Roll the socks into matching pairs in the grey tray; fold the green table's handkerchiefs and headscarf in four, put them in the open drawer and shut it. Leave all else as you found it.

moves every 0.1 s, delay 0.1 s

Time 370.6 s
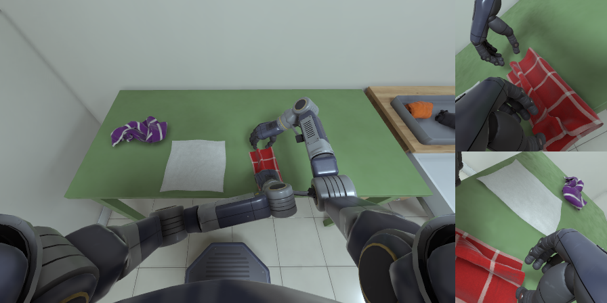C555 R537658365494600500400494497035t515522624i521572626m504572625r487572622l472574609e570614294 L540657316507600500501500400027t515474624i521432626m504432626r488432621l472430609e461626275 E500556

R499487499 L498487499
hold
R499499499
hold
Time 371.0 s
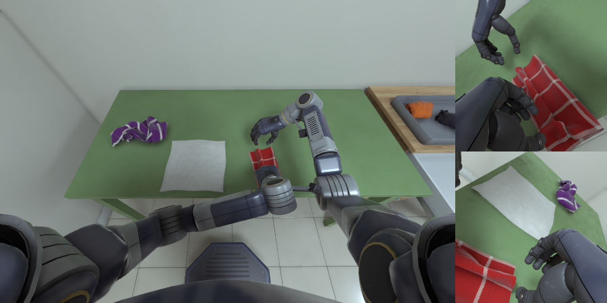C555 R537652365493600500400493498035t515522624i521572626m504572625r487572622l472574609e572613294 L539651316510599500501500400027t515474624i521432626m504432626r488432621l472430609e461626275 E500556

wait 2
R498499499 L499499499
R497499499
hold
R499499498
hold
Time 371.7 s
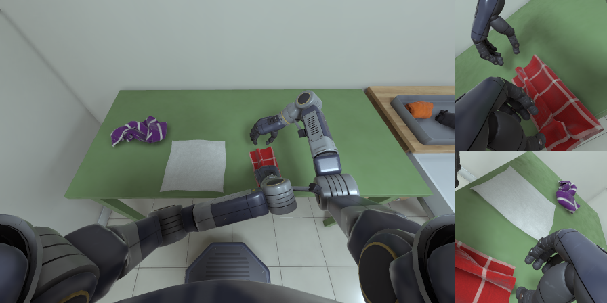C555 R537651365493600500400493498035t515522624i521572626m504572625r487572622l472574609e571613294 L539651316510599500501500400027t515474624i521432626m504432626r488432621l472430609e461626275 E500556

hold
hold
Re508496501
Re514494501
